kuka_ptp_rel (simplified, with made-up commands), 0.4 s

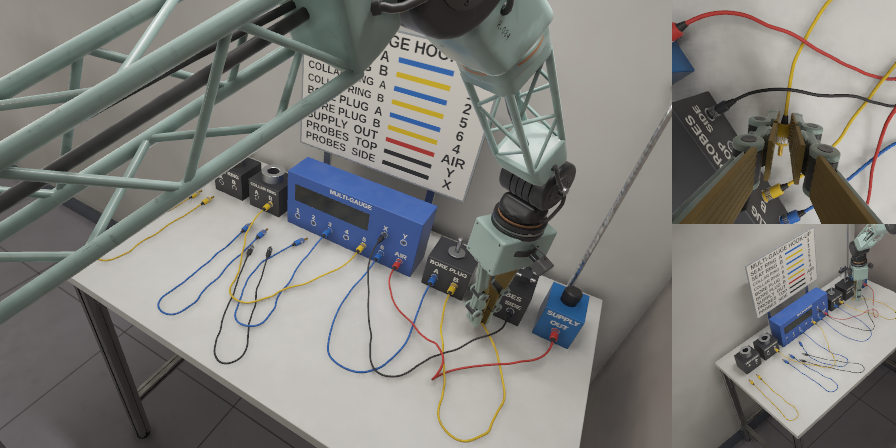R joints 23 61 77 0 41 -76, 899 -372 62, 1 -1 -100, -80 60 -1, 13. Torso joints 239. Base. Camera 193 -384 754, 70 37 -62, 52 -85 8

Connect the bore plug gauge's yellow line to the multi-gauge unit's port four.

PTP_REL {A1 -2.99, A2 -5.33, A3 3.36, A4 -0.34, A5 2.15, A6 15.69}
GRIP(0.4)
